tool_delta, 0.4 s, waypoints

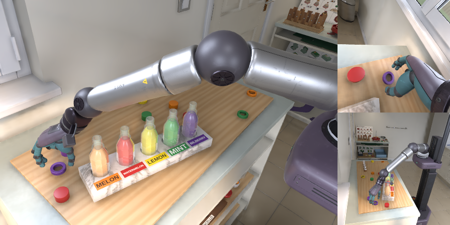R -281 604 534, 0 100 0, -100 0 0, 63, tips 15 8 124, 23 86 126, 6 86 125, -10 41 66, -21 39 60. Base. Camera 1491, 4 60 80, 100 -7 0

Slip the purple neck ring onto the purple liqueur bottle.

R500500510500500500489t500506500i500496500m500495500r500500500l499500499 B500500500
